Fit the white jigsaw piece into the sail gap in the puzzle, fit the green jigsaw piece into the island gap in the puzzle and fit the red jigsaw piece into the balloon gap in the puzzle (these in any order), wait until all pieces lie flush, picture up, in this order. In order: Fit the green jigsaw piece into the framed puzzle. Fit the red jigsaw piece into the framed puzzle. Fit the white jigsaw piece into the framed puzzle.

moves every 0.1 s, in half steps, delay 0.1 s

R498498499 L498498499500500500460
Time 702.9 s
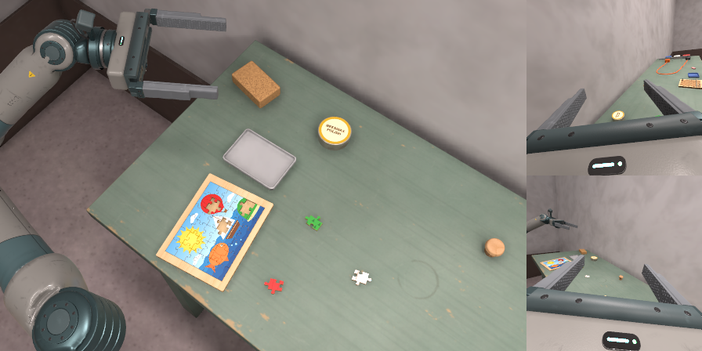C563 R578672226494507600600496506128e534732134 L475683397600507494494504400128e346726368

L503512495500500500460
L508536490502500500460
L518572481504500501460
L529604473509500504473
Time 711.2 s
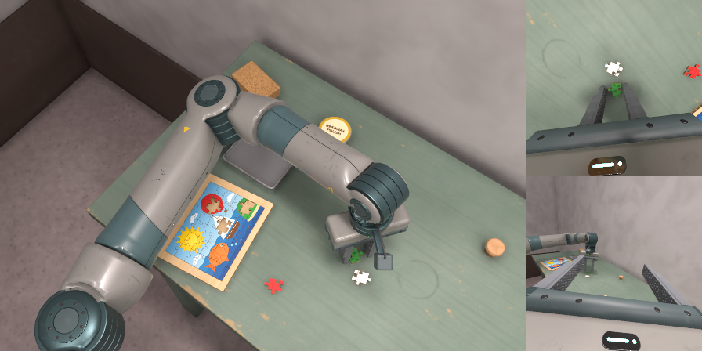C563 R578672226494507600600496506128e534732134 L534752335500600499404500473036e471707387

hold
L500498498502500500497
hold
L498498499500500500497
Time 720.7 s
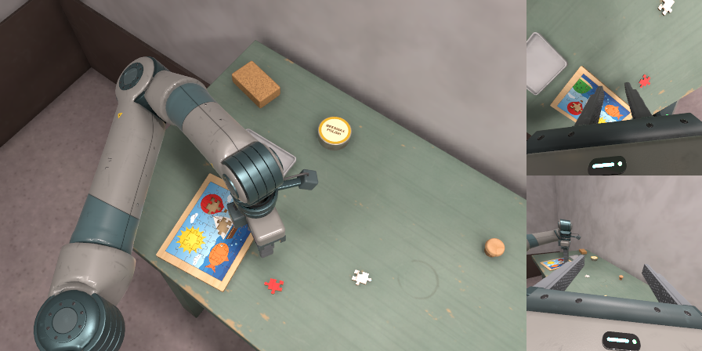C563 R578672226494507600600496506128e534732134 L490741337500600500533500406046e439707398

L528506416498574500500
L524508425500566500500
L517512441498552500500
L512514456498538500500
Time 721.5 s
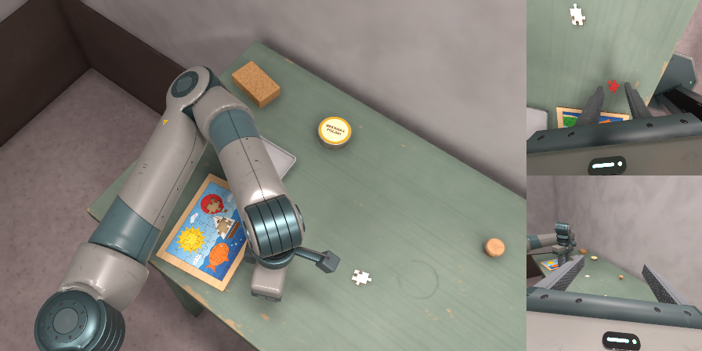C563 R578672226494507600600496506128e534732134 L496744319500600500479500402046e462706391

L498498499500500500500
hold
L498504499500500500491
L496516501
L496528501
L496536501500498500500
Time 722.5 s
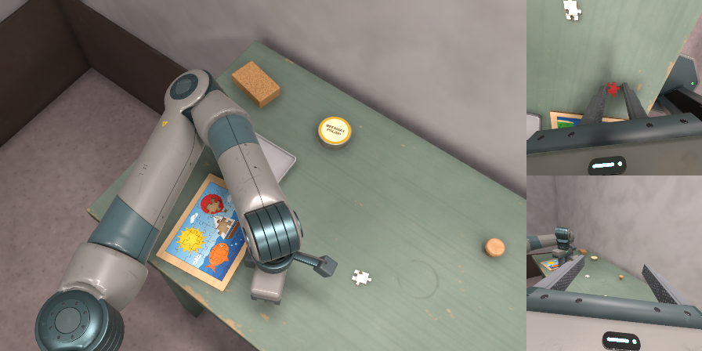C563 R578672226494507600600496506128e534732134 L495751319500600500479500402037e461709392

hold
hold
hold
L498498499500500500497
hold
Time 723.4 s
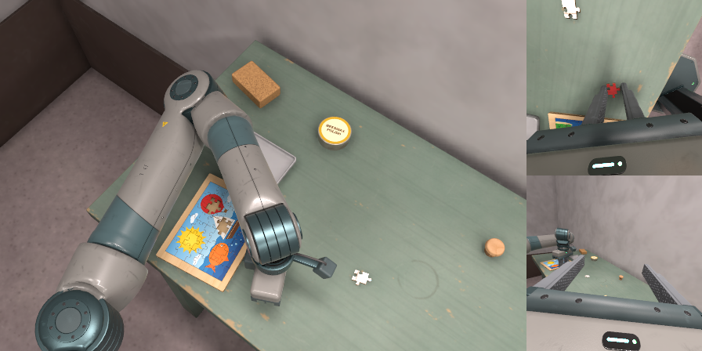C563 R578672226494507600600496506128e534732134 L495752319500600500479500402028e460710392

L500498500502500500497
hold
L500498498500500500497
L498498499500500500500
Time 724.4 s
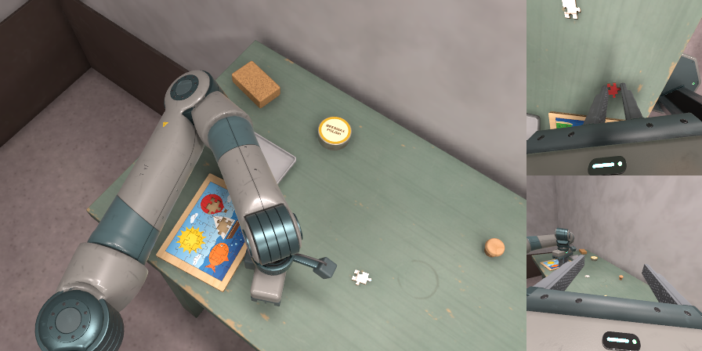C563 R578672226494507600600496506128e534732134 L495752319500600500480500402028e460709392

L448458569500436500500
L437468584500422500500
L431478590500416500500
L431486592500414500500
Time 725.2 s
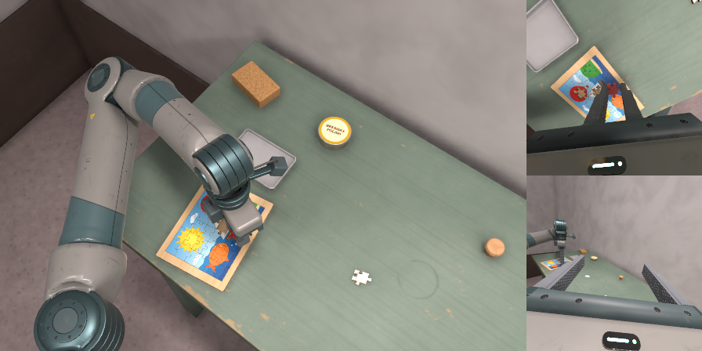C563 R578672226494507600600496506128e534732134 L477744344501600499557499418028e421708400

L445514572500432500500
L457518555502448500500e411510488
L468522538502462501500
L482516521
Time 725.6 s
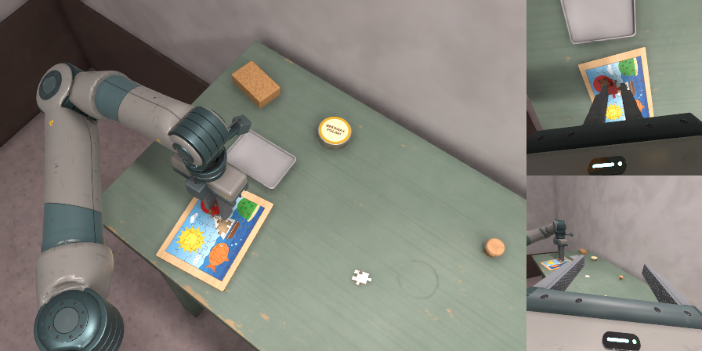C563 R578672226494507600600496506128e534732134 L467747358500600499586499449028e397710397

L492510508500490500500
L497502503
hold
L498498499502500500500
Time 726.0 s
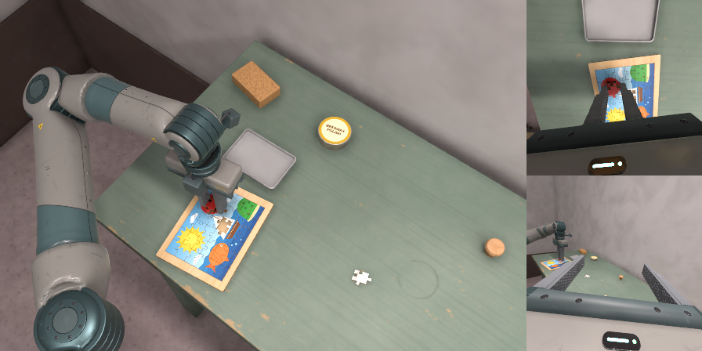C563 R578672226494507600600496506128e534732134 L466749360500600499589500455028e395710396

hold
hold
hold
L500502500
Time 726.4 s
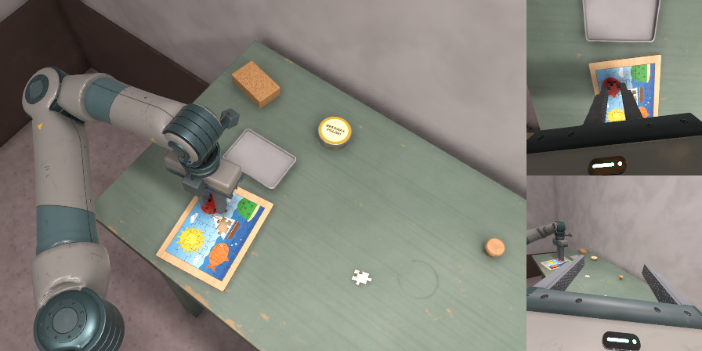C563 R578672226494507600600496506128e534732134 L466749360500600500589500455028e395710396

L500506500
L500508500
L500508498
L498506499
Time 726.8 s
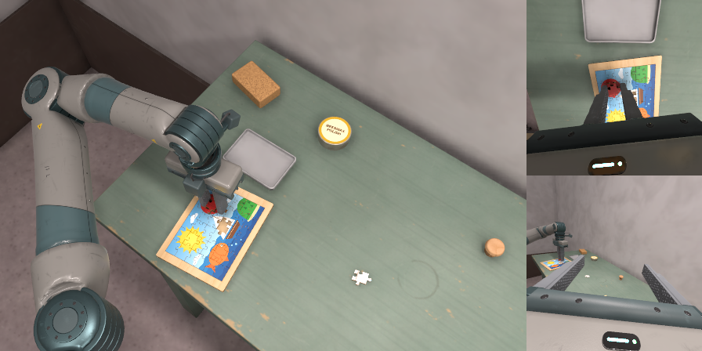C563 R578672226494507600600496506128e534732134 L466750360500600500589500455028e395710396

L498506499
hold
hold
hold
L500500498500500500504
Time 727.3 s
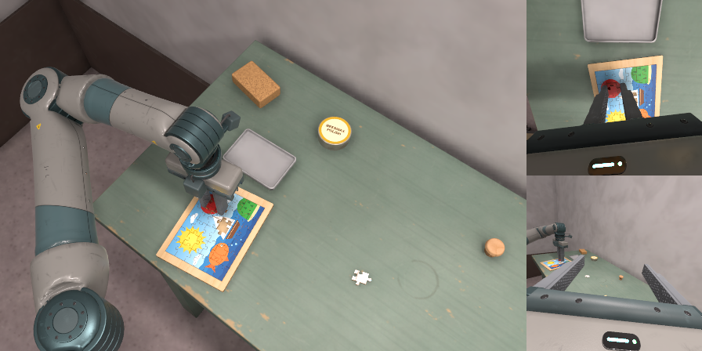C563 R578672226494507600600496506128e534732134 L466751360500600500589500455028e394710396

L500498498
L500492498
L498486499
hold
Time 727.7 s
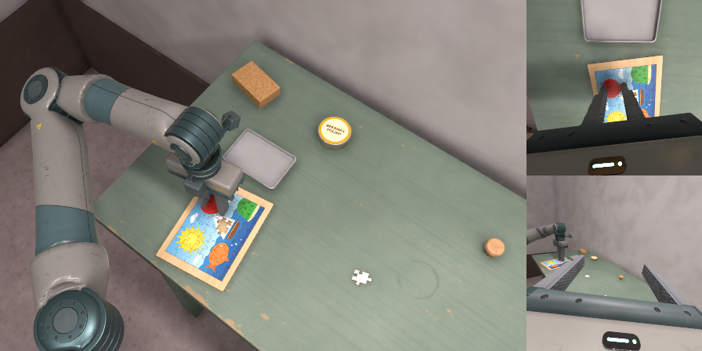C563 R578672226494507600600496506128e534732134 L466751360500600500589500455032e394710396

hold
hold
hold
L500498498500500500475
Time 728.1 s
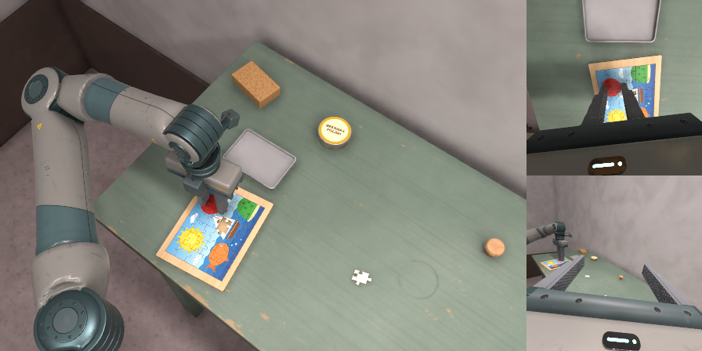C563 R578672226494507600600496506128e534732134 L466749360500600500589500455032e395710396

L500500498
L500504498
L498508499
L498510499
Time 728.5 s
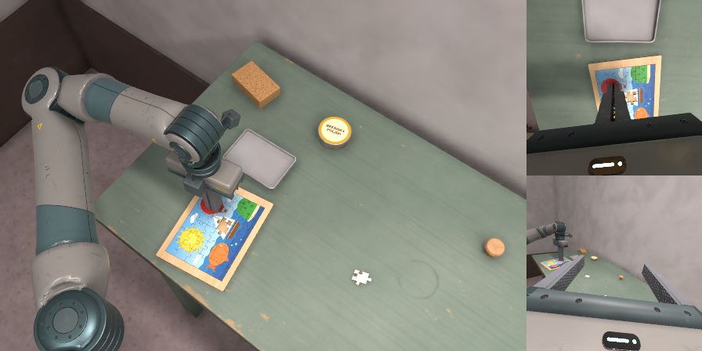C563 R578672226494507600600496506128e534732134 L466750360500600500589500455003e395710396

L498510499
L500510498
L500498498
hold
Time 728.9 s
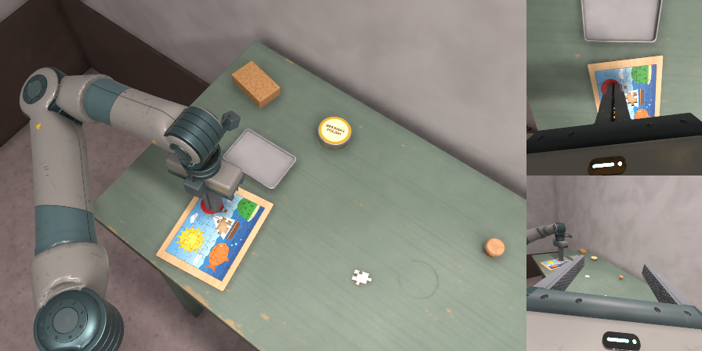C563 R578672226494507600600496506128e534732134 L466751360500600500589500455003e394710396

hold
hold
L498498499
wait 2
L498492499
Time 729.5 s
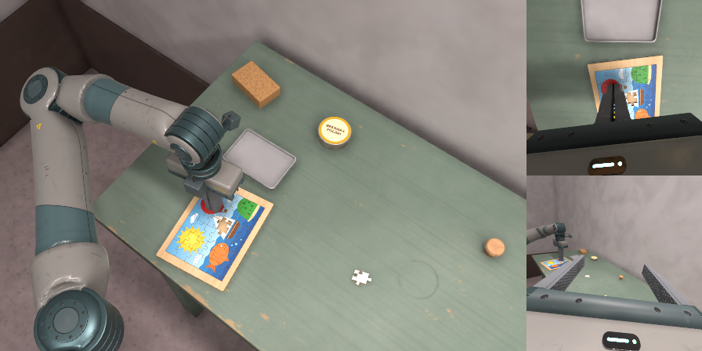C563 R578672226494507600600496506128e534732134 L466751360500600500589500455003e394710396

L498486499
L500484498
L500488498
hold
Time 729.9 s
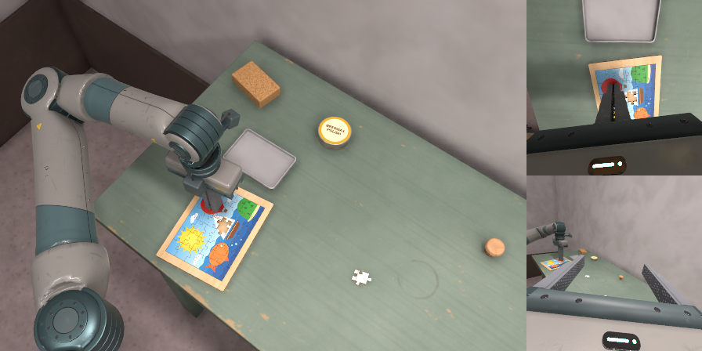C563 R578672226494507600600496506128e534732134 L466749360500600500589500455003e395710396

hold
hold
L514482489500510498540
L534470478501522496540
L567462460501542496531
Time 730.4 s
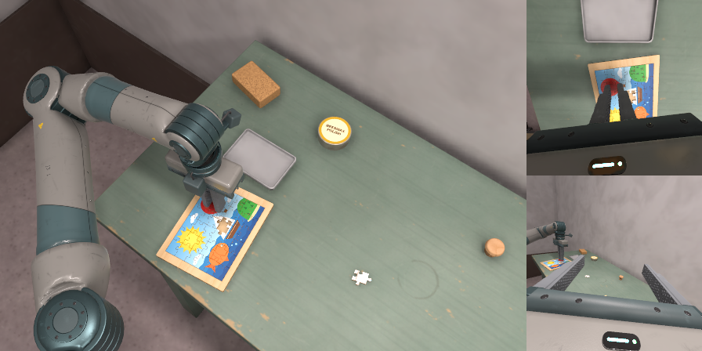C563 R578672226494507600600496506128e534732134 L467748359501600500588499453030e396710397

L594466443503558497500
L613474431505570497500
L622480426509574496500
L624486424510576491500
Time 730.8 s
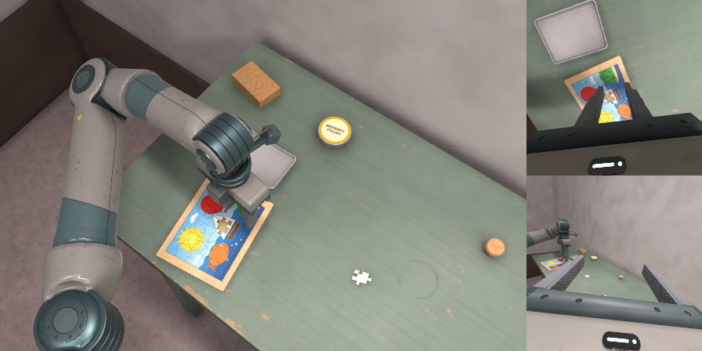C563 R578672226494507600600496506128e534732134 L482743351502600501569499427046e417709400

L622490424513576487500e663488476
L622496424514576482500
L622498424517576477500
L622500426519576475500e611486466
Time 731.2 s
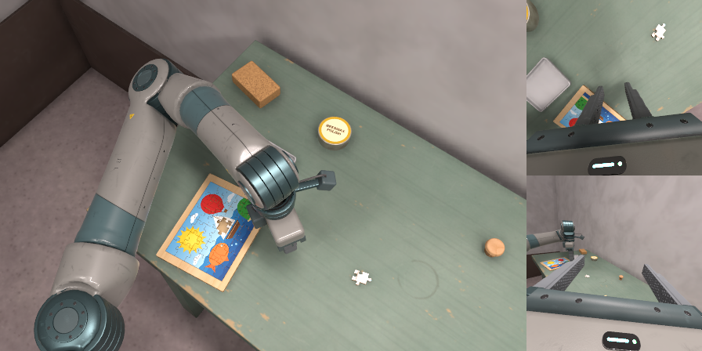C563 R578672226494507600600496506128e534732134 L503741339511599506532503405046e445707397

L621504427518574473500e595484466
L612506433519568475500e583488466
L597508442517560477500e572500467
L577510453515546484500e558512476
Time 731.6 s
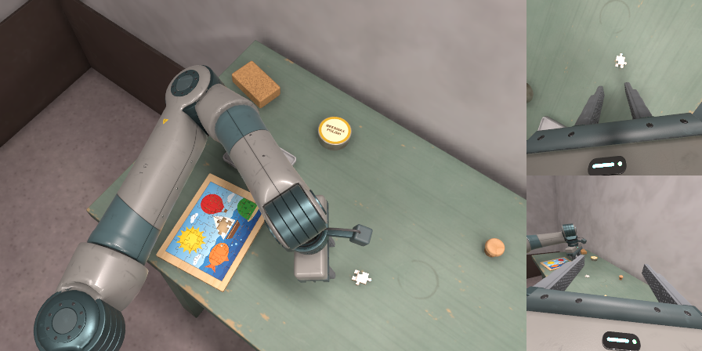C563 R578672226494507600600496506128e534732134 L522742328527596509493512401046e462705391

L556512466512534489500
L532508480506520492500
L514504491
hold
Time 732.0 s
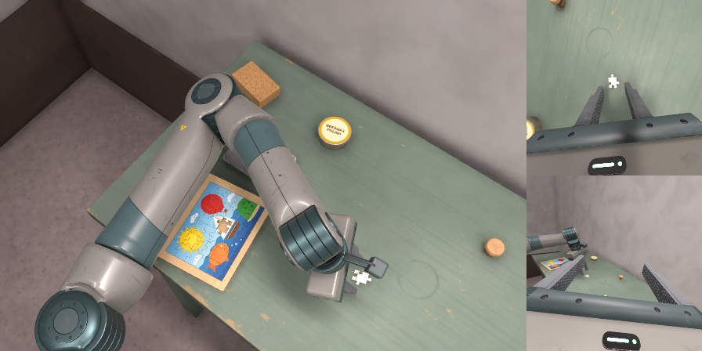C563 R578672226494507600600496506128e534732134 L532744322534594510475519405046e471706387

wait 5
L498498500
hold
hold
L502506500498500511490
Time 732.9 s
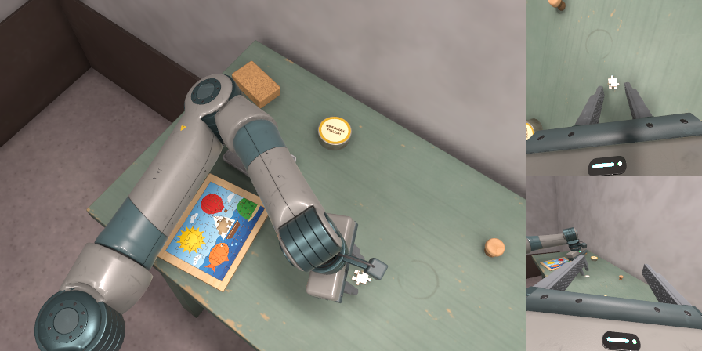C563 R578672226494507600600496506128e534732134 L532745322535593509475519405046e470706388

L506512501495500522500
L511520502490500535500
L511524504488500544500e534496480
L509524502488500544500e536488477
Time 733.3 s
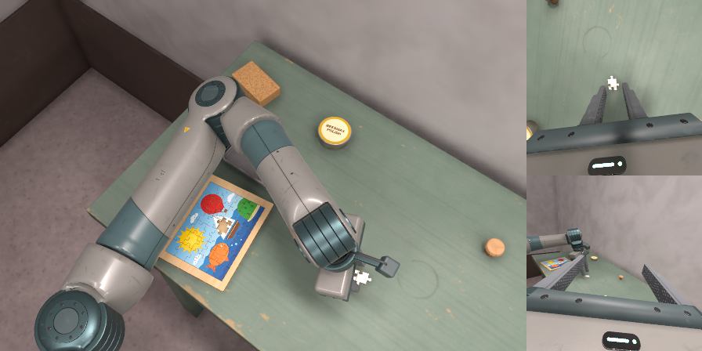C563 R578672226494507600600496506128e534732134 L533747323522597506473512405036e474707386

L506522501489502540500e534488478
L504520499494500526500
L500516500
L498510500499500504500
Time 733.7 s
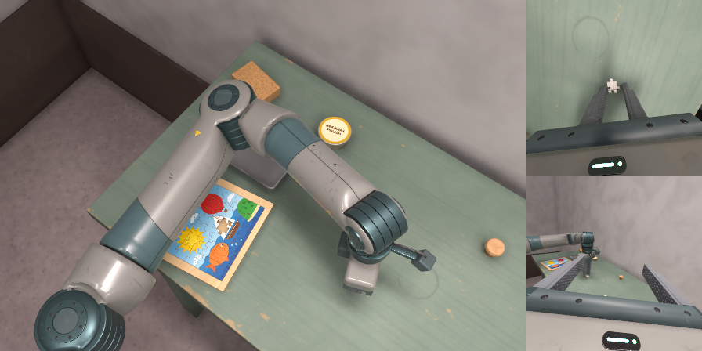C563 R578672226494507600600496506128e534732134 L535751323501600500471500404036e478706383

hold
hold
hold
L500498500500500500497
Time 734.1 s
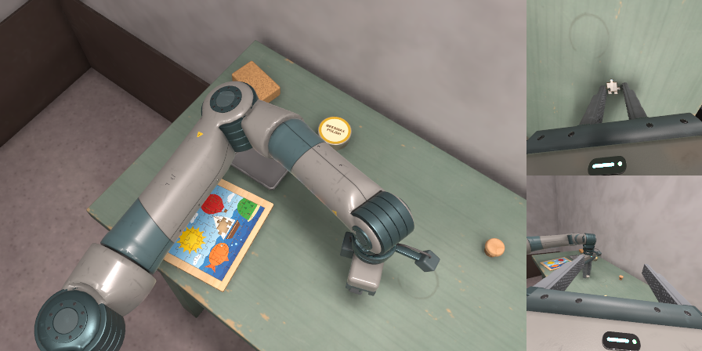C563 R578672226494507600600496506128e534732134 L534752323500600500471500404036e478706383

hold
L498498499500500500497
L498498499500500500497
L498498499500500500497
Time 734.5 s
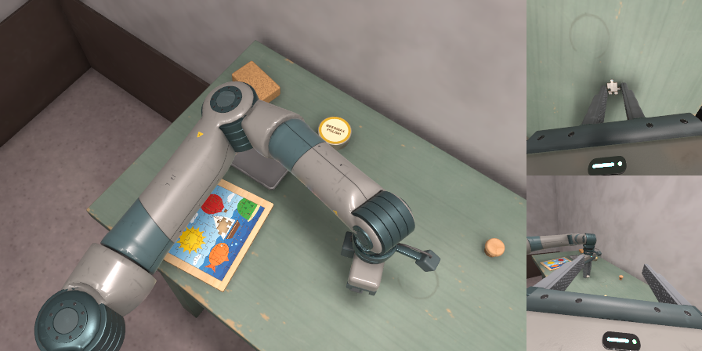C563 R578672226494507600600496506128e534732134 L534752323500600500471500404030e478706383

L498498500500500500497
L498498500500500500497
L498498499500500500497
hold
L500498498
hold
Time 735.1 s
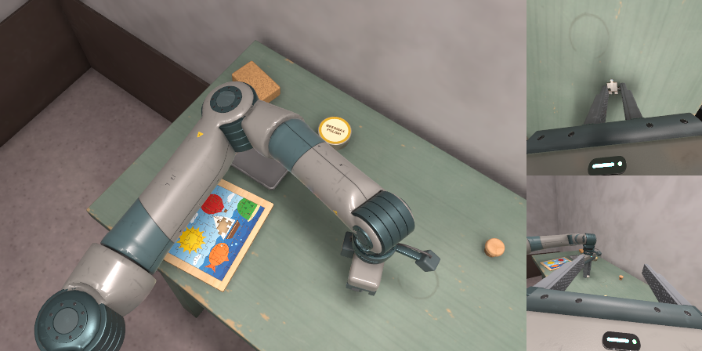C563 R578672226494507600600496506128e534732134 L535752323500600500471500404027e478706383

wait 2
L487484505504508491500
L472470511507520484500
L445462521511538475500
L425462530516556472500
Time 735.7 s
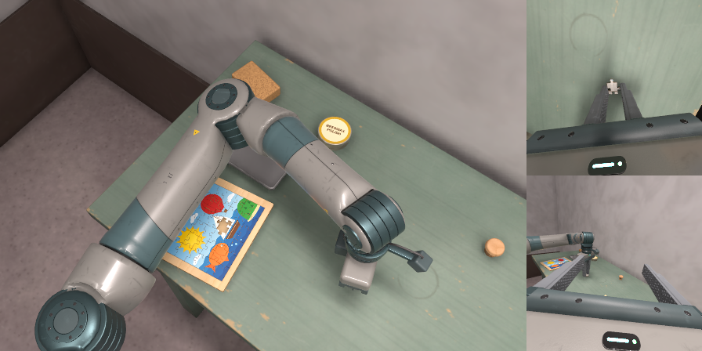C563 R578672226494507600600496506128e534732134 L532750324505600502465503406027e476705384

L407470540518568479500
L397476542520576489500
L393484545515580505500
L393488545512580518500
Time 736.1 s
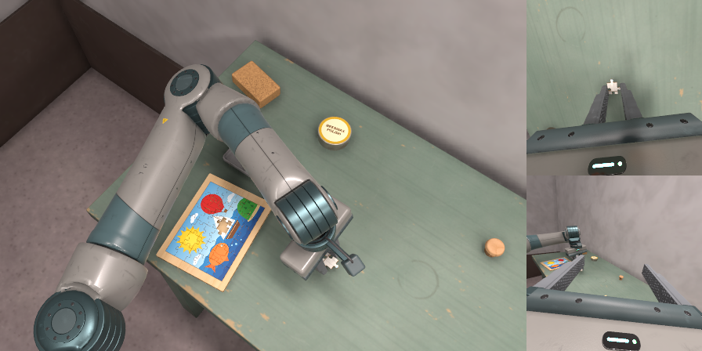C563 R578672226494507600600496506128e534732134 L518745330518598507434518427027e462704391

L392490546506582525500
L391494544502582528500
L389496544498582527500
L389500544495582524500
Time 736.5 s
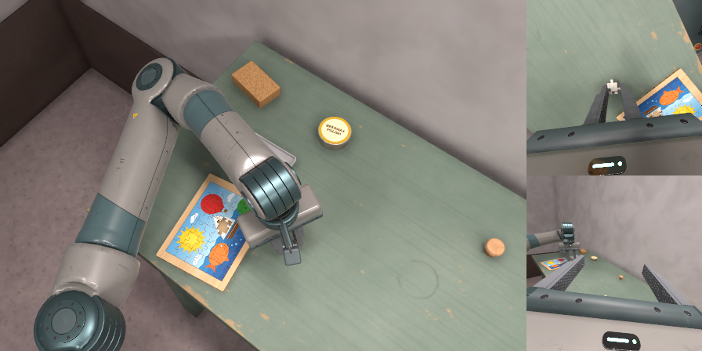C563 R578672226494507600600496506128e534732134 L500744338509599504407510465027e446706396

L390502546496582517500
L391506544496582511500
L400510540499576506500
L412514535501566504500
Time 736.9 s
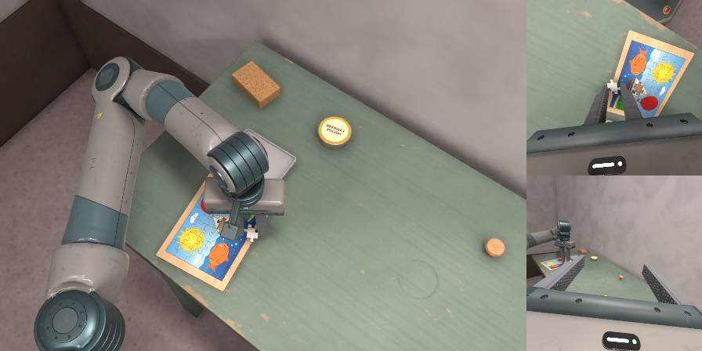C563 R578672226494507600600496506128e534732134 L483745345501600500401501510027e427708399

L432518526500552502500
L451520520500538502500
L472514511
L485508506500510502500
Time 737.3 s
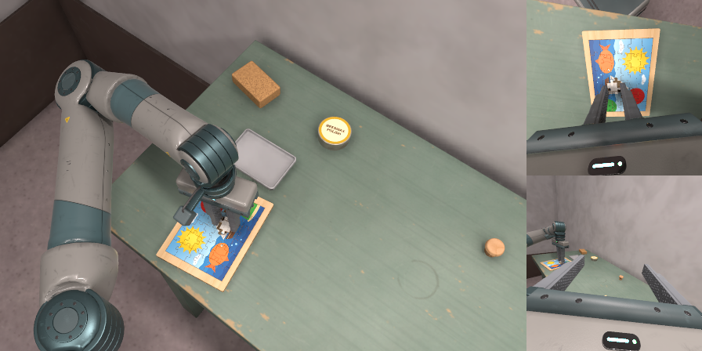C563 R578672226494507600600496506128e534732134 L471748350500600500408500540027e408709399

hold
hold
hold
L498502500
L498504500
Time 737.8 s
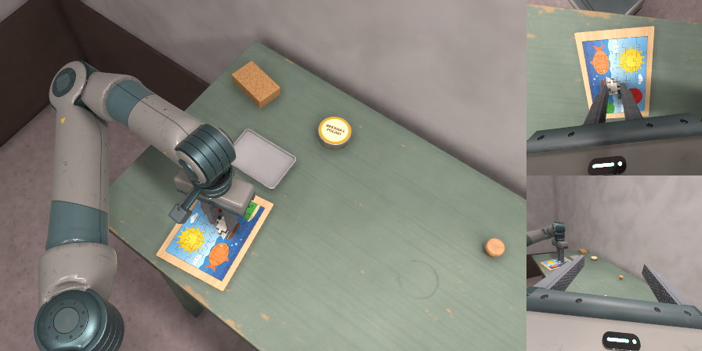C563 R578672226494507600600496506128e534732134 L471749350500600500409500541027e407709399

L498506500
L498506500
L500506500
L500504498
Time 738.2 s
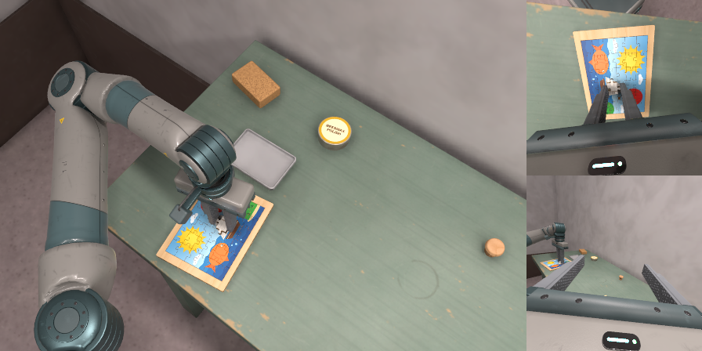C563 R578672226494507600600496506128e534732134 L471750351500600500409500541027e406709399

L500504498
hold
L498502499
hold
hold
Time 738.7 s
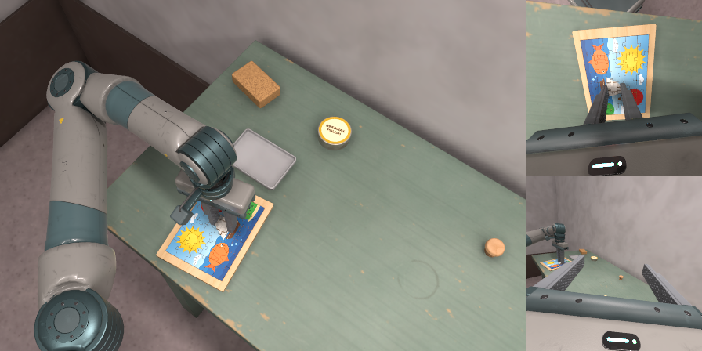C563 R578672226494507600600496506128e534732134 L471751351500600500409500541027e406709399

L498500499500500500505
L498498499
L498492499
L498488499
